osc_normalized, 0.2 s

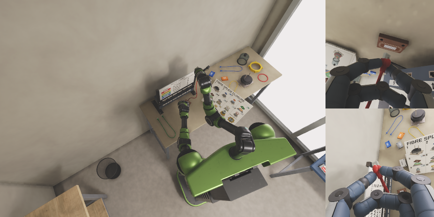R 722 -184 1398, 51 -49 -71, -86 -36 -37, 0, tips 0 -14 147, 12 8 143, -12 -22 97. L 717 -94 940, 34 -64 -69, 79 59 -16, 0, tips 0 16 148, 12 -5 141, -12 21 97. Base. Camera -32 371 2552, 43 -11 -89, -34 -94 -5

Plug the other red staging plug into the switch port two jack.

[0.040, 0.054, -0.038, -0.037, 0.038, 0.091, 0.99, 0.000, 0.000, 0.000, 0.000, 0.000, 0.000, 0.000, 0.000, 0.000, -0.001, 0.035, 0.014, 0.067, -0.122, -0.044, 1.00, 0.000, 0.000, 0.000, 0.000, 0.000, 0.000, 0.000, 0.000, 0.000, 0.000, 0.000, 0.000]
